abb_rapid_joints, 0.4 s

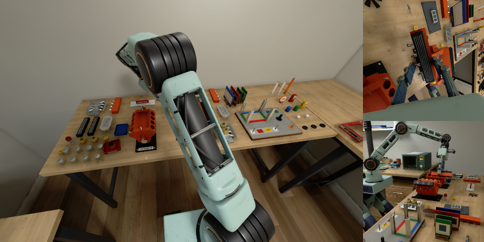R joints -27 40 -5 71 -27 85 29, 574 88 963, 0 -55 -83, 0 -83 55, 56. Torso joints 254. Base. Camera 0 123 1393, 70 -11 -71, -15 -99 0
MoveAbsJ [-27.1,39.6,-5.1,70.7,-27.5,84.6,29.1], vmax, fine, tool0;
g_MoveTo 56.0;
Set_torso [254.2];
Set_base [0.0,0.0,0.0];

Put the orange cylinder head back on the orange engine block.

MoveAbsJ [-36.1,34.9,-7.4,88.8,-33.7,83.4,41.5], vmax, fine, tool0;
g_MoveTo 48.1;
Set_base [0.0,0.1,0.0];
